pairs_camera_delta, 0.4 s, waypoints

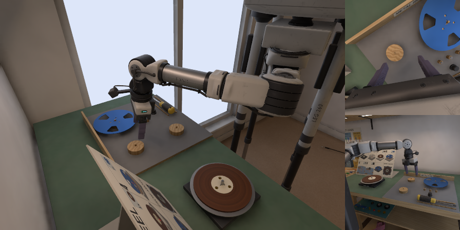R -119 43 720, -15 81 57, -31 -59 75, 80. Camera 520, -1 -84 -55

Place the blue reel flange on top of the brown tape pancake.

position x=-124 y=-45 z=+91 rotation rx=-0.7 ry=-7.3 rz=-14.8
